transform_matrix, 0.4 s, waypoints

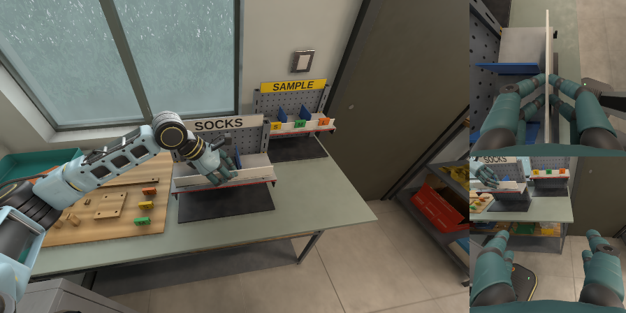R 182 -401 267, 79 39 -48, 42 -90 -5, 112, tips 19 -66 131, 19 66 131, -19 66 131, -19 -66 131. L 488 102 187, 24 -52 -82, -94 -34 -5, 0, tips 18 6 130, 19 -8 130, -19 -7 131, -19 7 130. Base. Head 11 44. Camera 132 15 612, 71 14 -69, 19 -98 0
right matrix: 0.448 0.425 0.786 0.182 0.165 -0.904 0.395 -0.401 0.879 -0.048 -0.475 0.267; gripper: 0.112; thumb: 0.019 -0.066 0.131; index: 0.019 0.066 0.131; middle: -0.019 0.066 0.131; ring: -0.019 -0.066 0.131
left matrix: 0.249 -0.939 0.238 0.488 -0.780 -0.340 -0.525 0.102 0.574 -0.055 -0.817 0.187; gripper: 0.000; thumb: 0.018 0.006 0.130; index: 0.019 -0.008 0.130; middle: -0.019 -0.007 0.131; ring: -0.019 0.007 0.130
base: 0.000 0.000 0.000
head: 0.191 0.766

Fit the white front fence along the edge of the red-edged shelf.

right matrix: 0.447 0.433 0.782 0.182 0.161 -0.900 0.406 -0.401 0.880 -0.056 -0.472 0.267
left matrix: 0.249 -0.939 0.237 0.488 -0.781 -0.340 -0.524 0.101 0.573 -0.055 -0.818 0.176; thumb: 0.018 -0.015 0.118; index: 0.019 0.022 0.110; middle: -0.019 0.025 0.108; ring: -0.019 -0.023 0.110
head: 0.190 0.763
